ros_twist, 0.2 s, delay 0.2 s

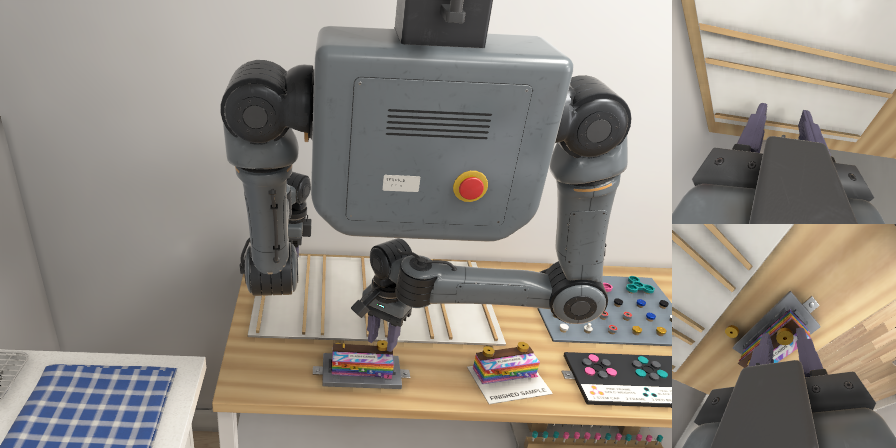R 152 6 847, 0 0 -100, -54 -84 0, 36. L 442 219 849, 0 0 -100, -100 0 0, 47. Base. Camera -809 143 1692, 86 -2 -51, 0 -100 5

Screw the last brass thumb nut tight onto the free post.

right_twist: {linear: {x: 0.013, y: 0.025, z: 0.000}, angular: {x: 0.03, y: 0.02, z: 1.00}}
right_gripper: {position: 0.036}
left_twist: {linear: {x: 0.000, y: 0.000, z: 0.000}, angular: {x: 0.00, y: 0.00, z: 0.00}}
left_gripper: {position: 0.047}
cmd_vel: {linear: {x: 0.000, y: 0.000}, angular: {z: 0.00}}
